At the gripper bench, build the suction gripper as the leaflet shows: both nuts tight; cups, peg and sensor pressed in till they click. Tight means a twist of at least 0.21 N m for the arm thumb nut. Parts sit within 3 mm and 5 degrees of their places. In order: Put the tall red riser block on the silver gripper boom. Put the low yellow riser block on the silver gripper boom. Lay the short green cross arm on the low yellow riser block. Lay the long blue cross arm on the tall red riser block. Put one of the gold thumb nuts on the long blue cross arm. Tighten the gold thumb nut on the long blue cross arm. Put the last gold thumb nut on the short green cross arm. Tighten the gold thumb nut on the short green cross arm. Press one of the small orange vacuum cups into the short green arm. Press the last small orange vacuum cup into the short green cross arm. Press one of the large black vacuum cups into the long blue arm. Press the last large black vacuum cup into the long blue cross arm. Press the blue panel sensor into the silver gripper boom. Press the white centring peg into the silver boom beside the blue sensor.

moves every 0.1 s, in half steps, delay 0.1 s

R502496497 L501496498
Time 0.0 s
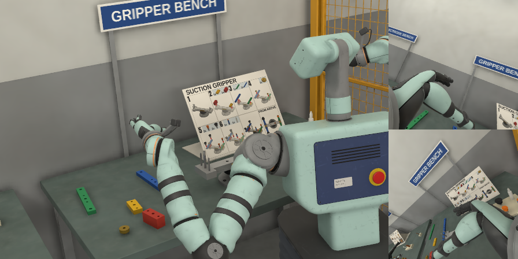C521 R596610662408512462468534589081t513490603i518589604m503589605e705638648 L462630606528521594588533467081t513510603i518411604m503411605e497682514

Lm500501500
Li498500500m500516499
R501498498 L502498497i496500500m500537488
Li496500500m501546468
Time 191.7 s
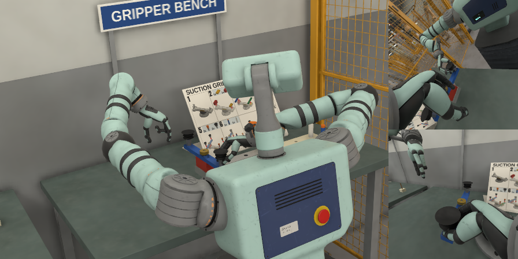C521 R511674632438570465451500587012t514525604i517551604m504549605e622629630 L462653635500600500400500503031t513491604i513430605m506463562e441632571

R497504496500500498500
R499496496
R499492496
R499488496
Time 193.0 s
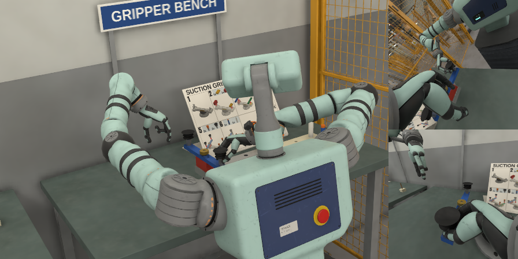C521 R511673632439571465451501587012t513525604i518551604m503549605e622628630 L462653636500600500400500503031t513491604i513430605m506463562e441632571

R500508498
R500508498
R499510496
R499514496
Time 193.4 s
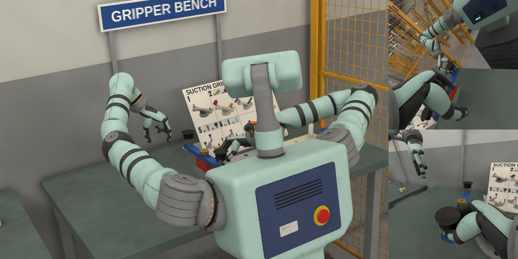C521 R511674632438571465451500587012t514525604i518551604m503549604e622629630 L462653636500600500400500503031t513491604i513430605m506463562e441632571

R499516496
hold
R499510496
R499502496
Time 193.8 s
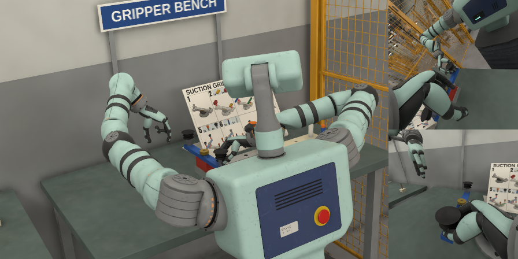C521 R511674632438571466451500587012t514525604i518550604m503549604e622629630 L462653635500600500400500503031t513491604i513430605m506463562e441632571

R499496496
R499492496
R499490496
R499490496
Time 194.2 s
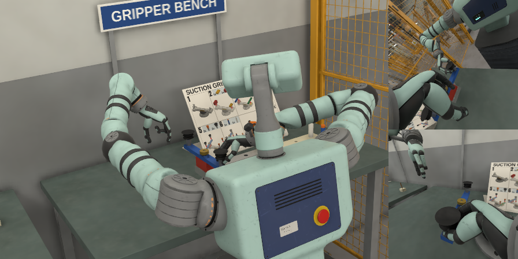C521 R511674632439571465451501587012t513525604i518551604m503549605e622629630 L462653636500600500400500503031t513491604i513430605m506463562e441632571

hold
hold
hold
hold
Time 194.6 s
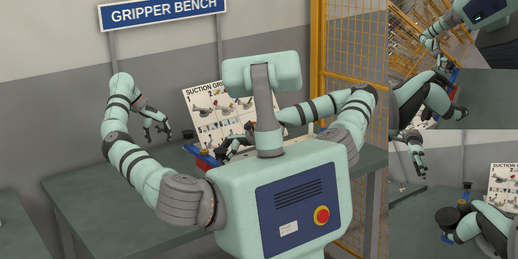C521 R511673632439571465451501587012t513525604i518550604m503549605e622628630 L462653636500600500400500503031t513491604i513430605m506463562e441632571

hold
hold
R499500496
R499504496
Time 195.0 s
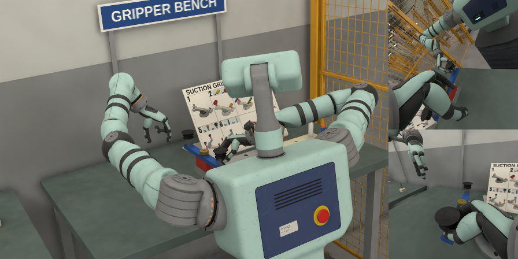C521 R511673632439571465451501587012t513525604i518550604m503549605e622629630 L462653636500600500400500503031t513491604i513430605m506463562e441632571

R499508496
R499510496
R499512496
R499516496
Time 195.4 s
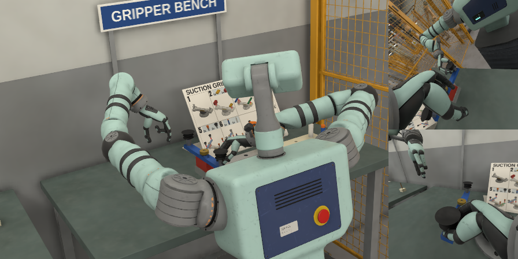C521 R511674632438571465451500587012t514525604i518550604m503549604e622630630 L462653636500600500400500503031t513491604i513430605m506463562e441632571

R499516496
R499514496
R499508496
R499500496
